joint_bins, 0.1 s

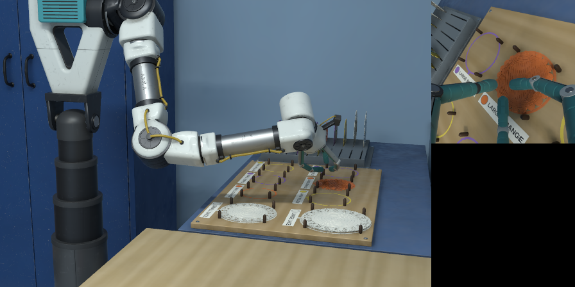R joints -31 12 85 94 -102 77 -77, 149 -702 853, 74 -19 -65, -67 -5 -74, 18, tips 0 -15 199, 14 8 199, -13 7 199. Torso joints 386. Base. Camera -1578 -878 1300, 94 27 -22, 28 -96 0

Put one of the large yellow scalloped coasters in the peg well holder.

129 130 125 131 128 127 118 27 128 128 128 128 128 128 128 128 128 128 128 128 128
